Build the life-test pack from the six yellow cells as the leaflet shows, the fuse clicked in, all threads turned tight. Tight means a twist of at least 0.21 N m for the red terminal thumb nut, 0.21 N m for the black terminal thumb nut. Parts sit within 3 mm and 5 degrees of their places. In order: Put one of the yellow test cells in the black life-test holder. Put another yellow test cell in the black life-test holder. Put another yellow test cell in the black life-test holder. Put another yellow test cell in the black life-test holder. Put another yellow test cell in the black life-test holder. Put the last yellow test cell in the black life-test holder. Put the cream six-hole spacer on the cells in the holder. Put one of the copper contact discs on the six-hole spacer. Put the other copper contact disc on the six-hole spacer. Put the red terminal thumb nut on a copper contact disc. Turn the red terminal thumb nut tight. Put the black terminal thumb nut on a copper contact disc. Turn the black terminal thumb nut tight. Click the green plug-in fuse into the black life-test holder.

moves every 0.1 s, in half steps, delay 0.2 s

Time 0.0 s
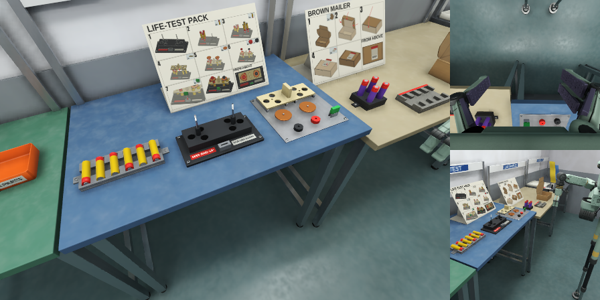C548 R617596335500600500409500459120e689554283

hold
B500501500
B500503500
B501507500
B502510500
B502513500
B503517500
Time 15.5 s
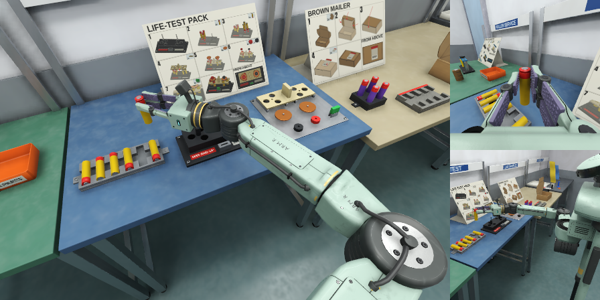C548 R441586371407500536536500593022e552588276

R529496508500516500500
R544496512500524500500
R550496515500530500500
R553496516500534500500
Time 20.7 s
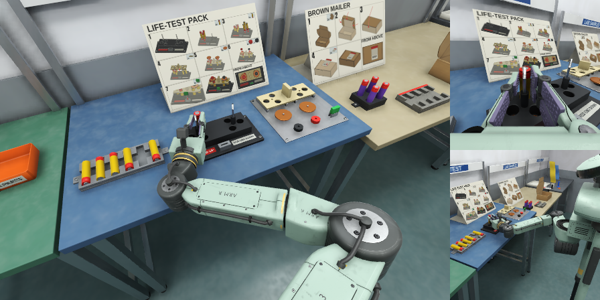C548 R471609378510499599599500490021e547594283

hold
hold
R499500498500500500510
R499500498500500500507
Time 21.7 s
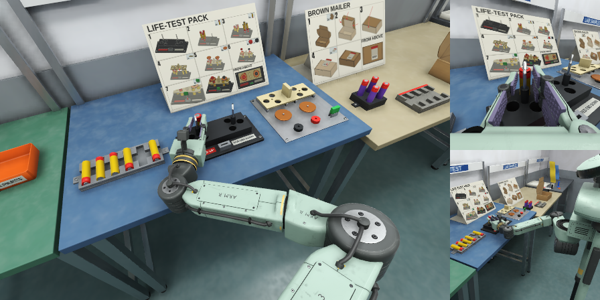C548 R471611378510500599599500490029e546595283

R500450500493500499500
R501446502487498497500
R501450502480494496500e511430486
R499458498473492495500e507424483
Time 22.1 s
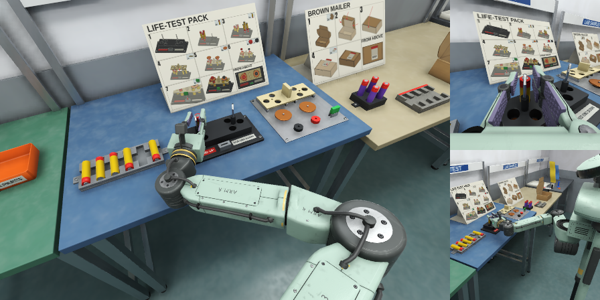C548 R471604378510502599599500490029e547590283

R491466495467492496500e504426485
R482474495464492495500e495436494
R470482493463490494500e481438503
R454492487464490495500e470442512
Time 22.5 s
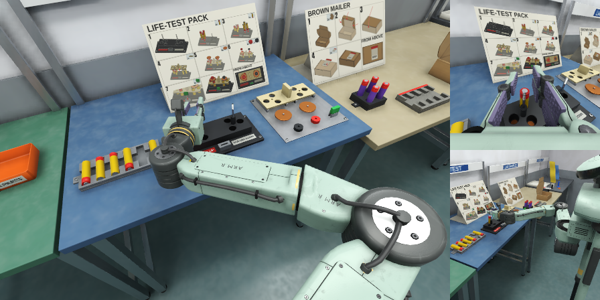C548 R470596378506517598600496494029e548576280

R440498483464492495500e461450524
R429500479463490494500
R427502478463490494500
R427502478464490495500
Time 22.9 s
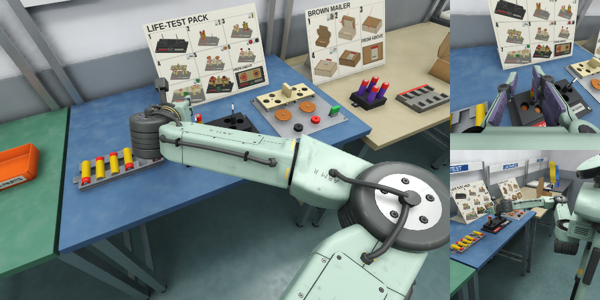C548 R462593376501542591600492503029e542563282

R427504478464492495500e441504547
R429510479463492494500e436518552
R434518479463490494500e436510543
R434522479464490495500e434502537
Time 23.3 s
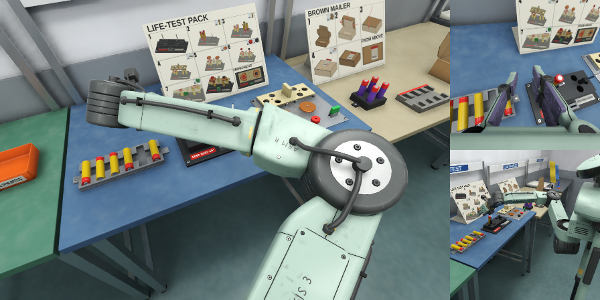C548 R445593371497567574599489514029e530559291

R439528481464492495500e435506535
R443534484464492495500e434510533
R443536484464490495500e430512530
R444536481464490495500
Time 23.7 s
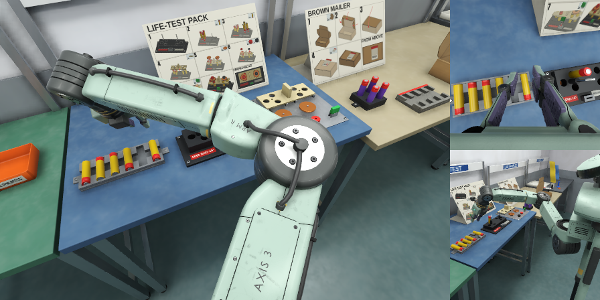C548 R432597367496583556597490522029e516561300

R444536481466490494500
R444536481466490494500e421512521
R446534482466492494500e419506516
R452530484469492495500
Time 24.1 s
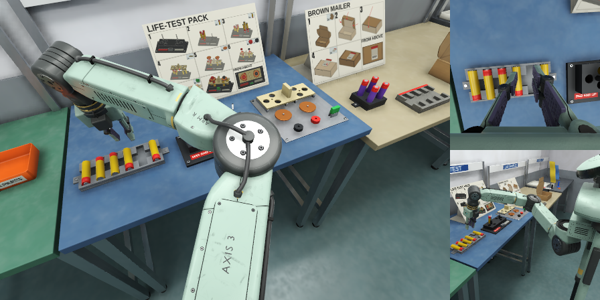C548 R419606363496596528595494532029e500565306

R458526487473494495500
R469522491480496496500
R482510495
R495504498498498501500
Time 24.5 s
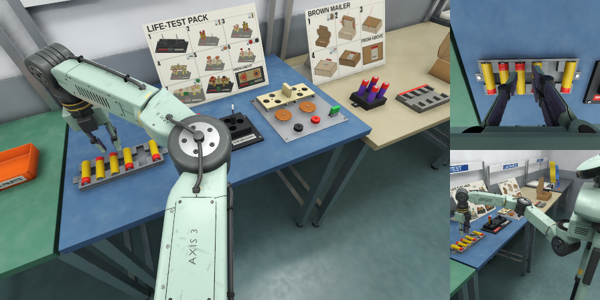C548 R408613359499600504592499538029e484568309

hold
R500500500500500500500
hold
hold
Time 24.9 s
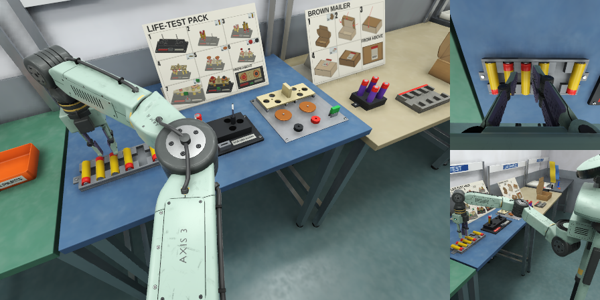C548 R406614359500600500592500540029e480569310

hold
R501512502
R501524502
R502532504
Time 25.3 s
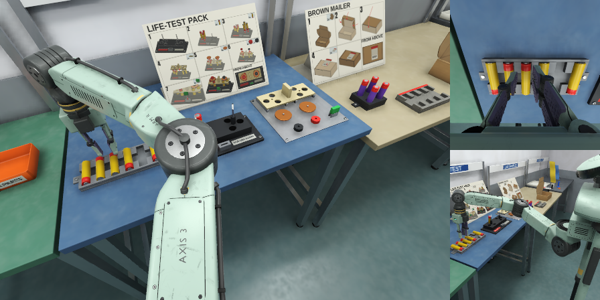C548 R406614359500600500592500540029e480569309

R502530504
R501528502
R500520500e503502501
R500510500
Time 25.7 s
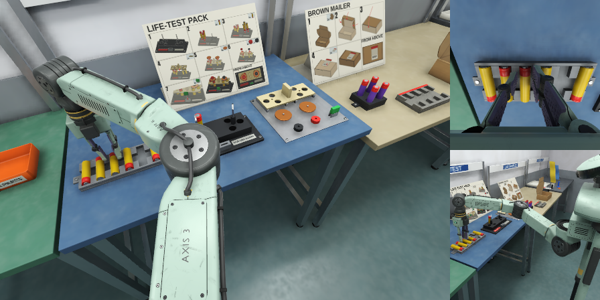C548 R406621359500600500592500540029e481572310

hold
hold
R500506500499500498490
hold
hold
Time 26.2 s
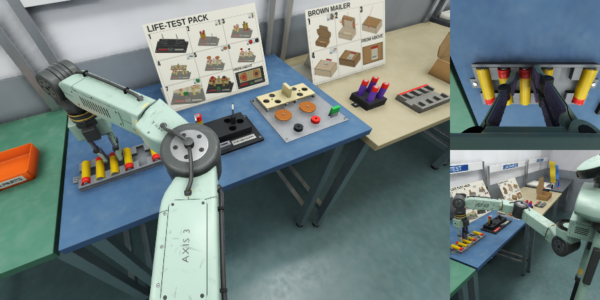C548 R406622359500600500592500540029e481572310

R503506501500500500500
hold
hold
R500506500500500500496
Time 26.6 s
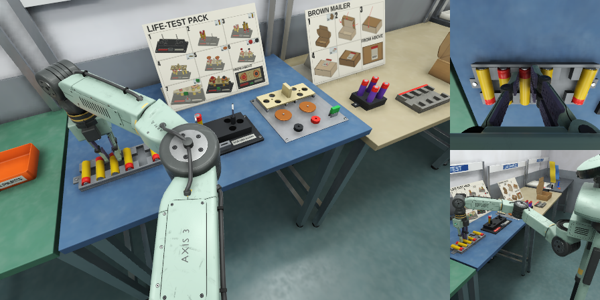C548 R406622359500600500592500540022e481572310

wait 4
R502492499
R503476501503500501500
R508460503509502500500
R515456504516506501500
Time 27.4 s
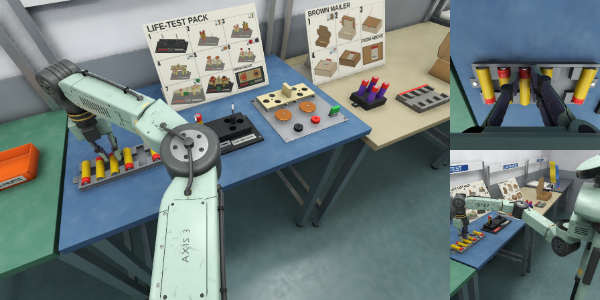C548 R406621359500600500592500540022e481572310

R522458505523508502500
R529462506529508504500
R539466507531510505500e570468483
R552470510535510503500e578466477
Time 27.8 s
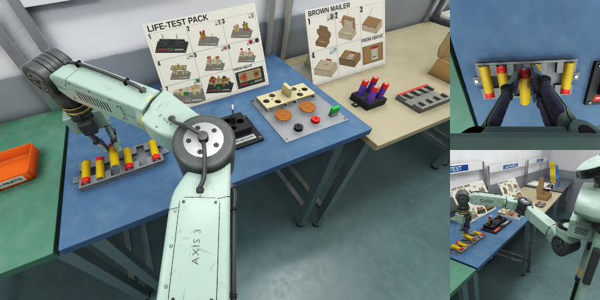C548 R410612360499599514593495535022e487567309

R567478514535510503500e584470472
R577484516536512505500
R586486516536512505500
R588486515535510503500
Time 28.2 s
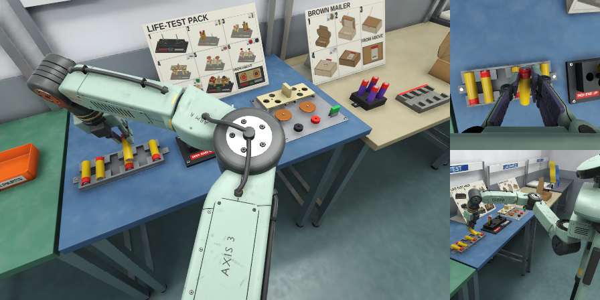C548 R422606363499592540596490526022e503561304

R590488516535510503500
R590490516535512503500e581496451
R581490516536512505500e571500454
R571490514538512504500e557500458
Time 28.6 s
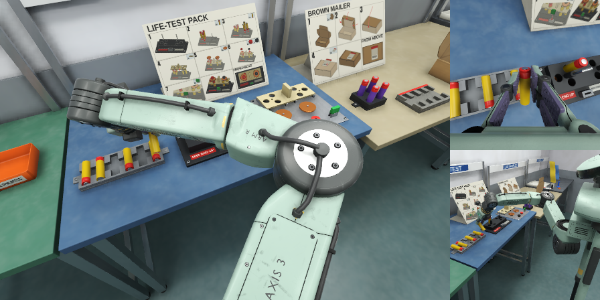C548 R442604366500577564598487515022e523559295

R552490510537512502500e541504471
R537492506535512503500
R527494505538512504500
R521494505538512504500
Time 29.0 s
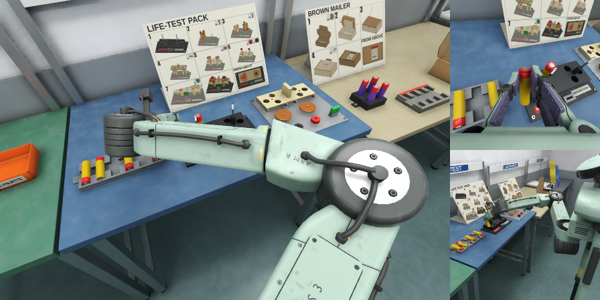C548 R455601368505557582599488503022e536560286

R516494505538512504500
R515492504538512504500
R514492502538510504500
R514494502535510503500
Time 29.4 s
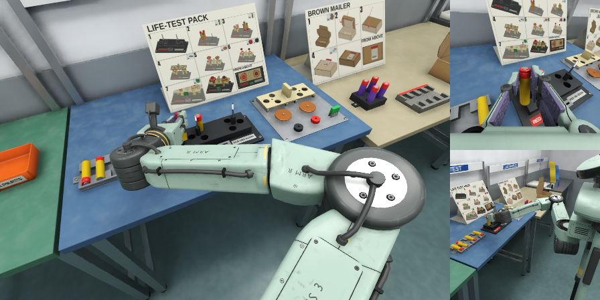C548 R460600369511532594599492491022e538564286

R515500504532510502500
R513508503528510502500
R510514502521506503500
R504516500513504503500
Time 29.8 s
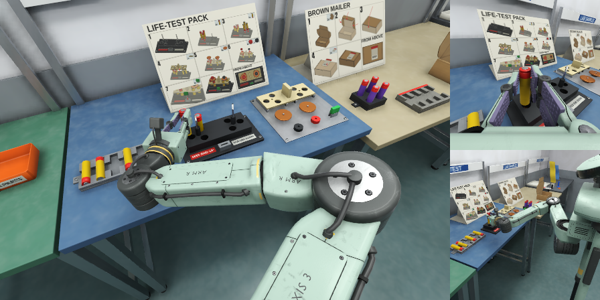C548 R462599370517511598599497484022e537569289

R503510501
R500504500502500499500
hold
hold
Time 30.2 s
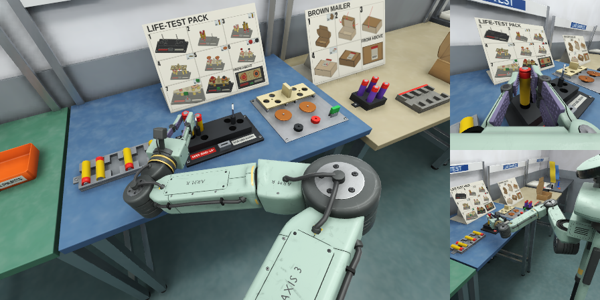C548 R464602370520501598598500480021e535574291

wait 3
R501504502
R501510502
R501518502
R501522502503500501500
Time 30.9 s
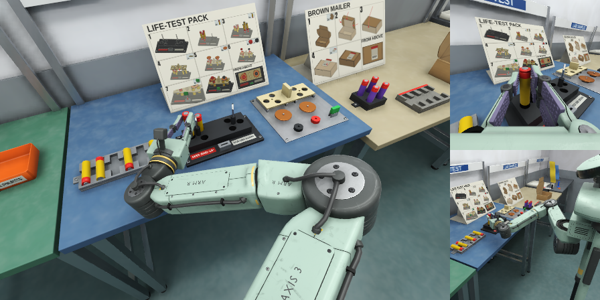C548 R464603370520500598598500480021e536574291

R500526500
R500528500
R500524500
R500520500
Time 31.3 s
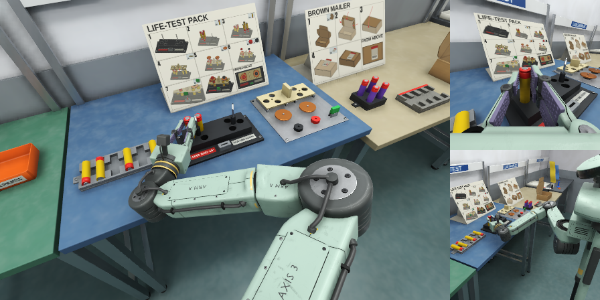C548 R464607370520500598598500480021e535577292

hold
hold
R500500500
hold
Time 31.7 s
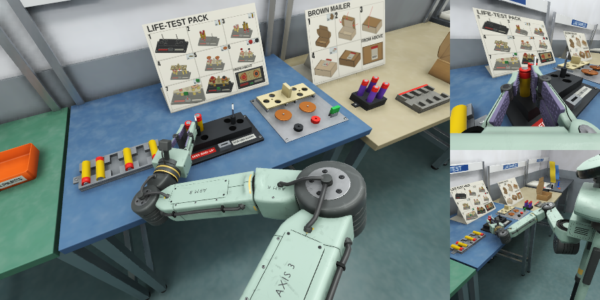C548 R464611370520499598598500480021e535579293

R500500500500500500510
R500500500500500500507
hold
hold
hold
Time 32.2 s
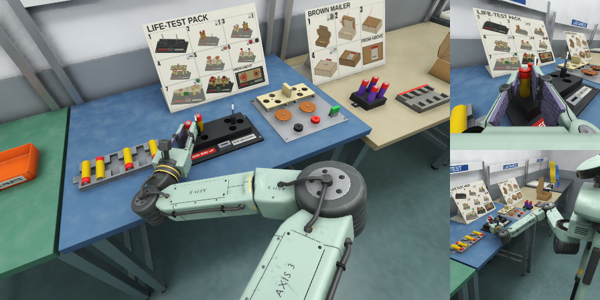C548 R464611370520499598598500480028e535579293

hold
R497494490497500499500
R492490479496500500500
R485488474491498500500
R479490475486496498500
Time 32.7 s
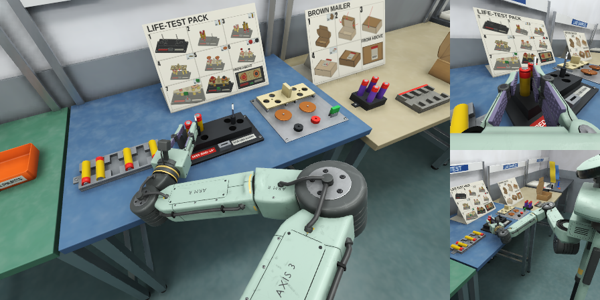C548 R463610369520501598598500480029e535579293

R472494480479494497500
R467500487471492496500
R462502492465488497500
R462504494464488495500
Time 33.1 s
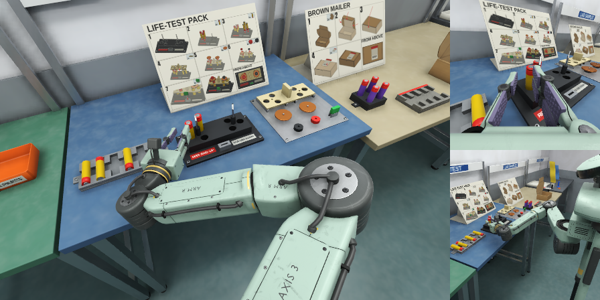C548 R459609364517513598599496484029e535576293

R462504494464490495500
R462506494465490497500e487476504
R462504494463488498500
R462504494463488498500
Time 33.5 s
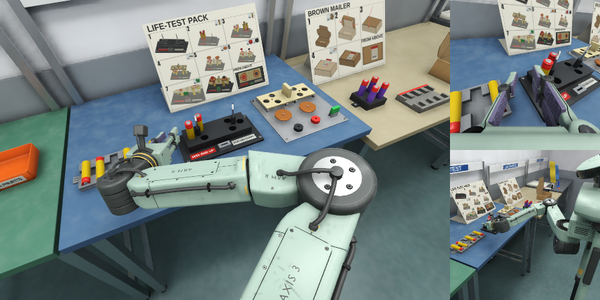C548 R451610363510535593599491492029e533572293

R459504494465488497500
R459504494464488495500
R456504493464490495500
R454504493465490497500
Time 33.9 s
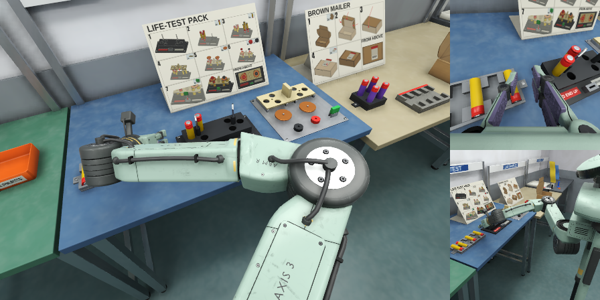C548 R442611362503561579599488505029e529568295

R452504493465490497500
R451504491464488495500
R449504492465488497500
R450504493465490497500
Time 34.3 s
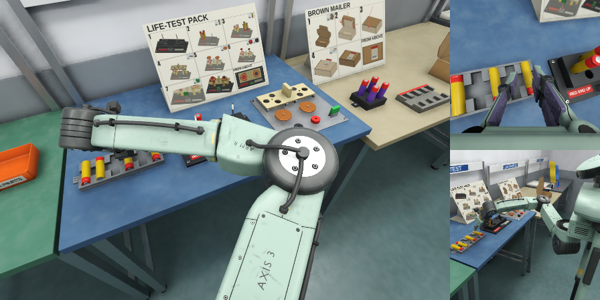C548 R431612360500580560598488516029e520567299

R447504493465490497500
R442504491464488495500e427502523
R437506489465490497500e421504521
R428504489465490497500e410510520
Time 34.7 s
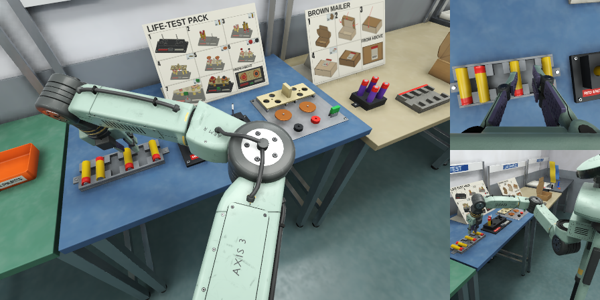C548 R422612359498592540596491526029e507568305

R425504488467490496500e399510516
R428504489470490497500e400510509
R440504492477492498500e413510505
R454502493481494498500e430506499
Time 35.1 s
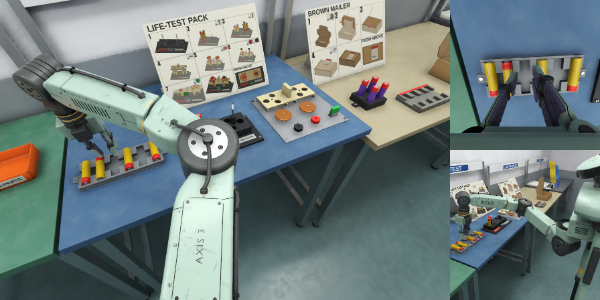C548 R405614356499599511593497536029e488569309

R473502495
hold
hold
hold
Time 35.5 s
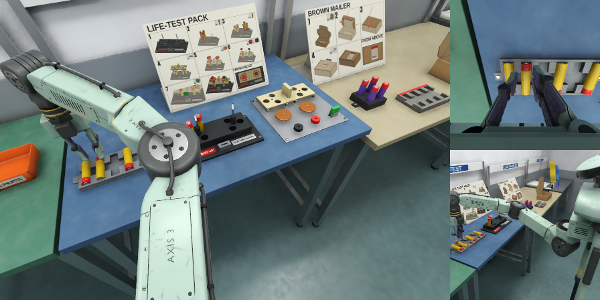C548 R396614355500600500592500540029e473571310

R500500500500500500500
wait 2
R501510502
R500522504
R502532504
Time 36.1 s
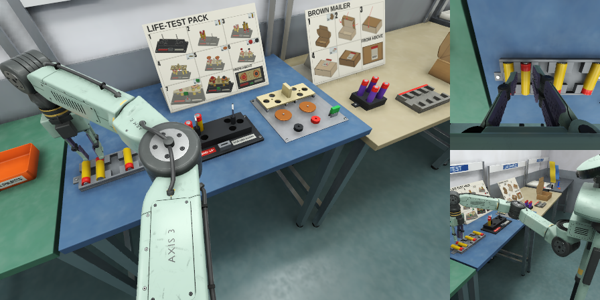C548 R397614355500600500592500540029e473571310

R501532502
R501526502500502500500
R498520501
hold
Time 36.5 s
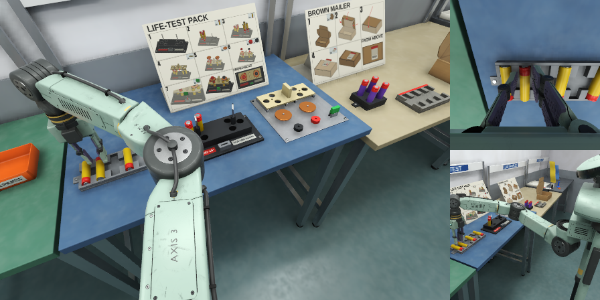C548 R397619355500600500592500540029e474574310

R500506500500500500490
hold
hold
hold
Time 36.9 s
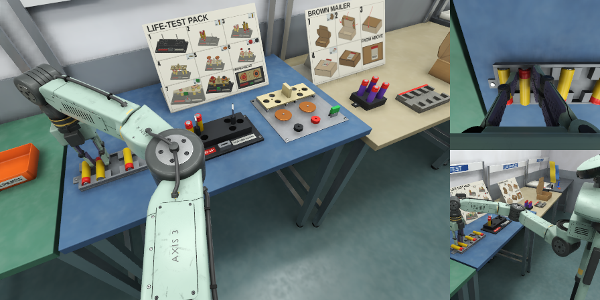C548 R397622355500600500592500539028e474575310

hold
hold
R497504499500500500496
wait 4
R500492500
R504478498503500501500
